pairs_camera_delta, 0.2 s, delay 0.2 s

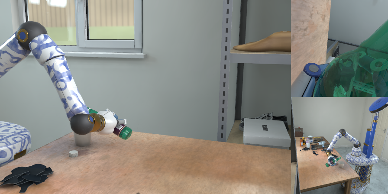R -109 100 1229, 36 6 93, 42 -90 -10, 10, tips 0 1 143, 18 11 148, -14 9 147. Camera 1174, 0 -98 -20

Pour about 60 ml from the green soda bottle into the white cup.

position x=-2 y=+0 z=+1 rotation rx=-0.4 ry=-0.7 rz=-0.7 grip=-2 thumb thumb_x=+0 thumb_y=+12 thumb_z=-7 index index_x=-4 index_y=-5 index_z=-1 middle middle_x=+6 middle_y=-7 middle_z=-2
